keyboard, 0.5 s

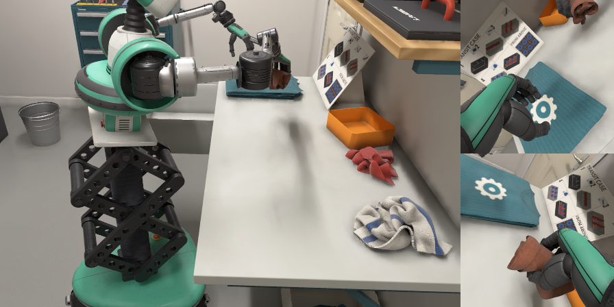R 184 566 1522, -2 100 0, 57 1 82, 19, tips 15 27 124, 21 58 126, 4 64 125, -13 55 122, -28 57 109. L 55 546 1790, 0 100 0, -96 0 30, 45, tips 15 -16 124, 21 -77 125, 4 -77 125, -12 -77 121, -28 -80 109. Base. Camera 1520, 1 51 86, 100 -2 0

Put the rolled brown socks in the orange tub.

R> x3 B 17 -7 1.3
